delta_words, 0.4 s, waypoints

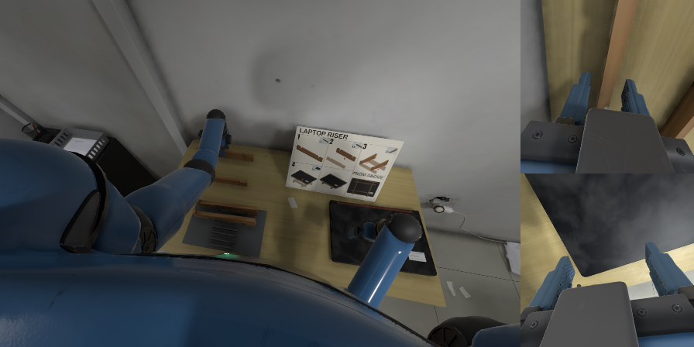R 381 722 154, 6 99 9, 96 -4 -29, 94. L -183 800 610, 0 100 0, -17 0 -99, 42. Base. Camera 1603, 0 86 51, 100 0 0

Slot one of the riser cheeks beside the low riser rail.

R right 0 L right 1 up 55 near 5 B500500500
